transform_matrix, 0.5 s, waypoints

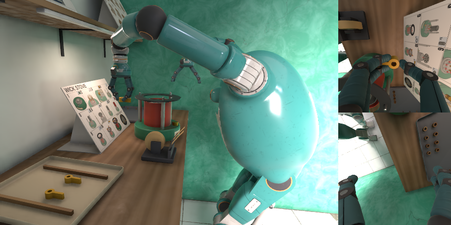R 401 -294 257, -1 -1 -100, 100 -7 -1, 126, tips 0 -86 139, 12 85 140, -12 84 140. L 547 197 217, -1 0 -100, 99 14 -1, 15, tips 0 17 145, 12 -15 146, -12 -15 146. Base. Camera 32 993 386, 33 -91 -24, -94 -35 4
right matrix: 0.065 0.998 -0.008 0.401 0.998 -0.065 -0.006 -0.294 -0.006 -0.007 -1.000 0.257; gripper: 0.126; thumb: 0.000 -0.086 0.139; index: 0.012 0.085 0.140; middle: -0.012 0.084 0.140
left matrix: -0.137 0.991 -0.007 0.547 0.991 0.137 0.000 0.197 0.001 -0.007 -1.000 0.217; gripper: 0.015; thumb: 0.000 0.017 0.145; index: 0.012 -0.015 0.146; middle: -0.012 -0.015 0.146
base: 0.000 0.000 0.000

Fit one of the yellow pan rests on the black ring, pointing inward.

right matrix: 0.065 0.998 -0.007 0.401 0.998 -0.065 -0.005 -0.294 -0.005 -0.006 -1.000 0.257; middle: -0.012 0.085 0.140
left matrix: -0.142 0.990 -0.008 0.549 0.990 0.142 -0.001 0.027 0.000 -0.008 -1.000 0.270; gripper: 0.001; thumb: 0.000 0.008 0.142; index: 0.012 -0.008 0.144; middle: -0.012 -0.009 0.144
